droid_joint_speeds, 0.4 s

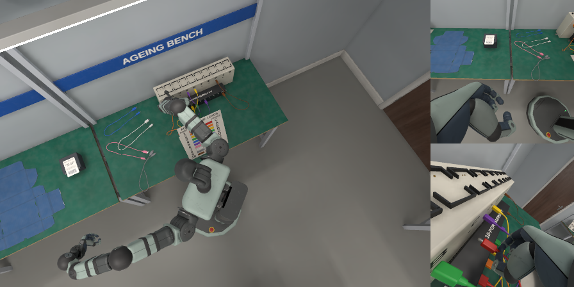R joints 107 21 -3 75 49 -31 95, 441 -516 924, 12 -15 -98, -75 -66 0, 0, tips 14 30 90, 16 43 92, 5 38 53, -8 36 47. L joints 141 38 -25 68 -42 -74 4, 445 427 1146, -58 -42 -70, -81 18 56, 9, tips 14 -24 90, 14 -55 92, 5 -36 62, -9 -34 55. Torso joints 826. Base. Camera -32 140 2523, 10 -28 -95, -92 -39 2

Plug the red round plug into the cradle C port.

[-0.13, -0.03, -0.06, -0.27, -0.01, -0.15, -0.09, 1.00, 0.000, 0.000, 0.000, 0.000, 0.000, 0.000, 0.000, 0.000, 0.000, 0.000, 0.000, 0.000, 0.00, 0.00, 0.00, 0.00, 0.00, 0.00, 0.00, 0.88, 0.000, 0.000, 0.000, 0.000, 0.000, 0.000, 0.000, 0.000, 0.000, 0.000, 0.000, 0.000, 0.000, 0.000, 0.000, 0.000]
